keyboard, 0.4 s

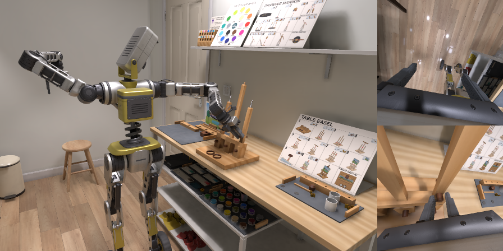R 293 456 1330, 68 73 10, 56 -42 -71, 25. L -786 283 1582, 0 100 0, 84 0 54, 110. Base. Camera 612, 1 29 96, 100 -3 0

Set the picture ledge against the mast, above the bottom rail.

R> a55 r10 w5 k1 q2 j5
